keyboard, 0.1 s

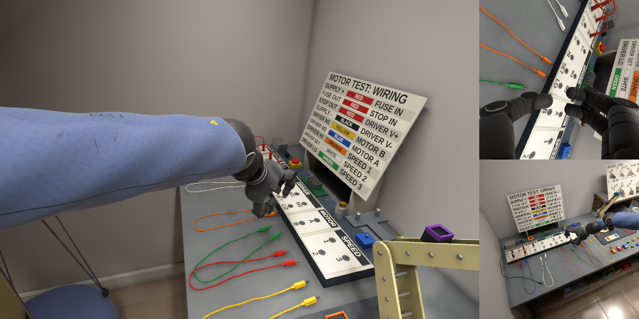R 110 430 579, 41 75 53, 58 -66 48, 19, tips 0 -22 159, 15 20 160, -15 20 160. Base. Camera 538, 0 47 88, 100 0 0

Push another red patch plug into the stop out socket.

> f4 s13 k4 q5 l1
